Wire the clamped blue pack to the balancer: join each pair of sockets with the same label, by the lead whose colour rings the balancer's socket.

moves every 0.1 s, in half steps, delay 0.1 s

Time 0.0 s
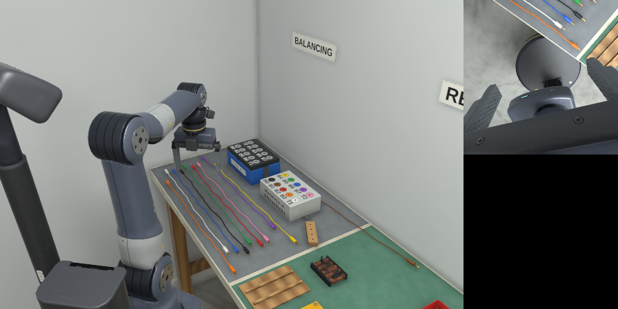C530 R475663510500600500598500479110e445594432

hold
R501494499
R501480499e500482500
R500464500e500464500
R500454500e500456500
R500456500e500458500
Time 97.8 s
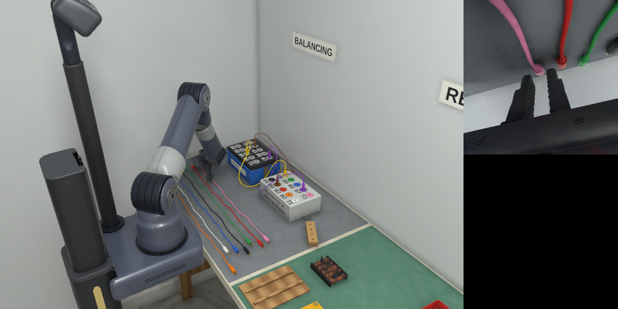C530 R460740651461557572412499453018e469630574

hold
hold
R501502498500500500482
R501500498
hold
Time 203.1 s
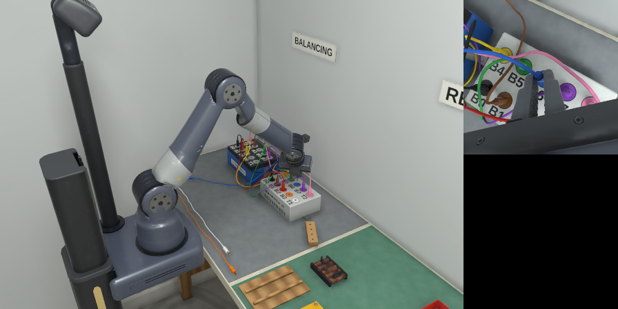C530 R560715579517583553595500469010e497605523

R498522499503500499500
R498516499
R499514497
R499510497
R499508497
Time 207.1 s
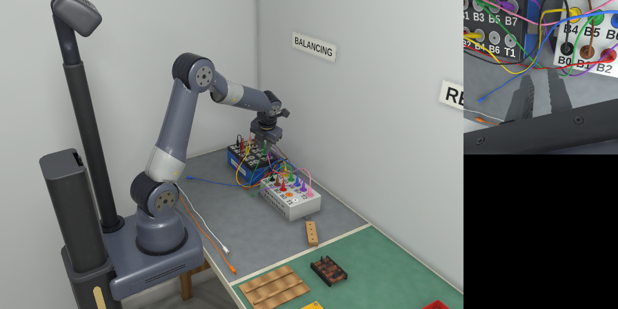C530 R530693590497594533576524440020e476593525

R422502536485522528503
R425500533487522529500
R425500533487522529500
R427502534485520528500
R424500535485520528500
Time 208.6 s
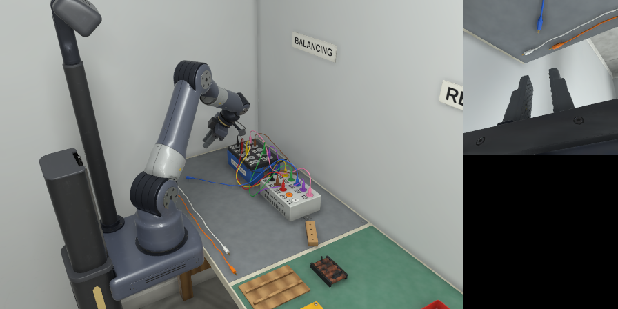C530 R470701620437576514501519402023e472605551

R496588499487522527500
R496586499486520527500
R496578499487518523500
R499562497492514516500
R499548497495512513500
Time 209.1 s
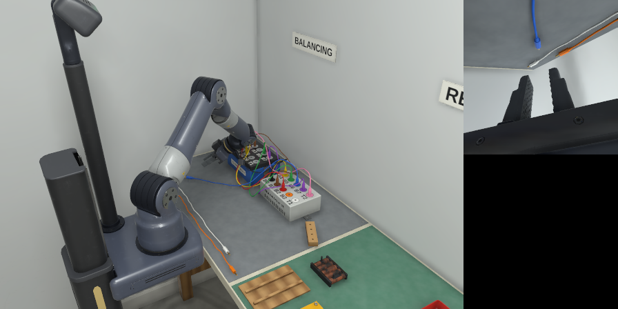C530 R469723620423562519479504402023e482622562

R499538497496508511500
R499522497498504506500
hold
R499498497
hold
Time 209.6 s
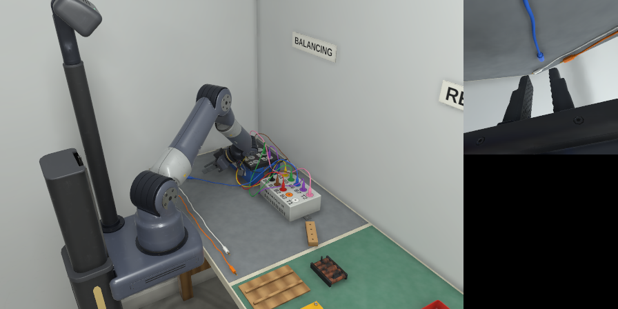C530 R469730620421557521474500403023e486630565

hold
hold
hold
R499496497
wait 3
R466510506500504500496
R432524515500508500495
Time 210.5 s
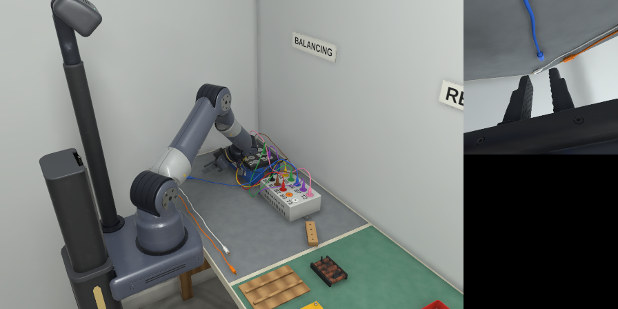C530 R468730621421557521474500403023e486630565

R423532517500508500500
R437532514500508500500
R459530508
R478528502
R492526499
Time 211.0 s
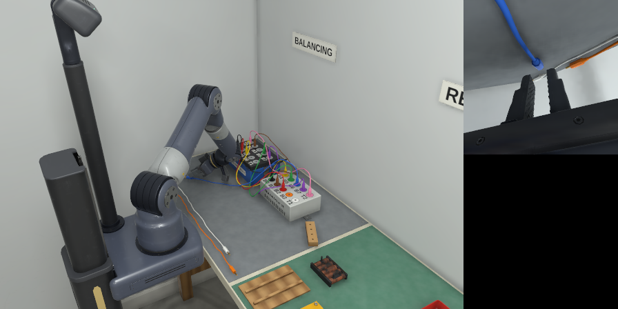C530 R453738625422557526468500405018e478632571

R498520499
R499512497
hold
hold
R499504497499500497482
R499500497
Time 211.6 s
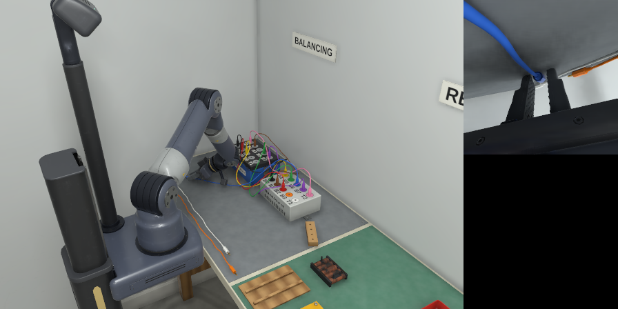C530 R451742625422556526468500405018e479635572

hold
R499500497
hold
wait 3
R499480497
R500458496499500497500
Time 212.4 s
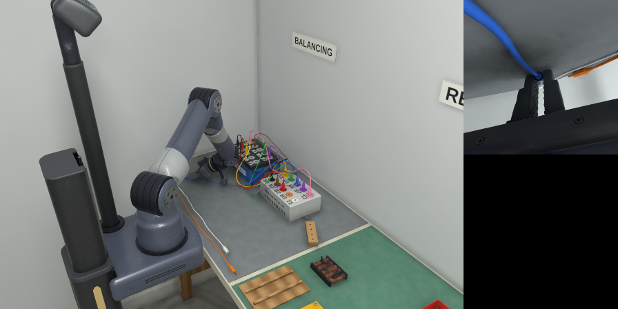C530 R452742625422557526468500405010e478635572

R501434496496498488500
R506424496492496476500
R512420496491494469500
R519424496490492464500
R527430496490492464500
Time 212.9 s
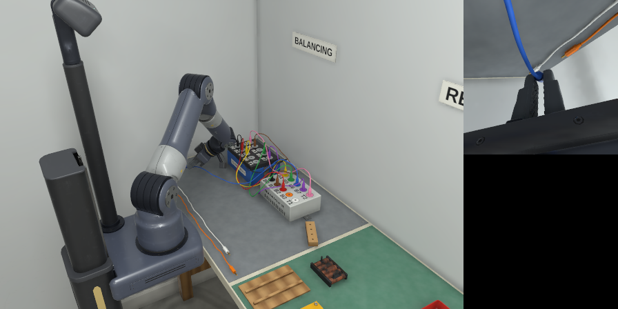C530 R453726625432570521470500404010e471618565

R531436497490494464500
R537440497490494464500
R540444496490492464500
R546446498491492462500
R550450498493494463500
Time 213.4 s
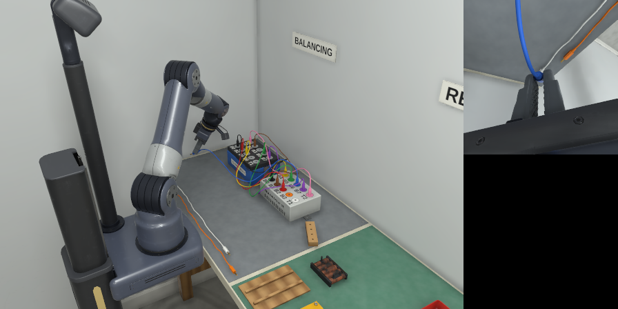C530 R462709624458590510477500403010e463605555

R555454497493494463500
R556458498493494463500
R560462500493492463500
R565464499493492463500
R569472499494494461500
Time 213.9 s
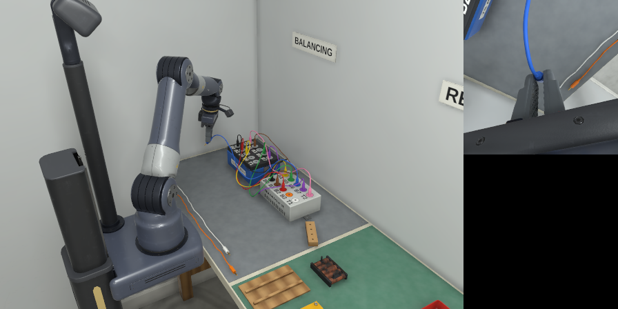C530 R475698624488599502482500402010e459601551

R573476500495494462500
R577482500495492462500
R579488500495494462500
R581494501497494463500
R583500502497494463500
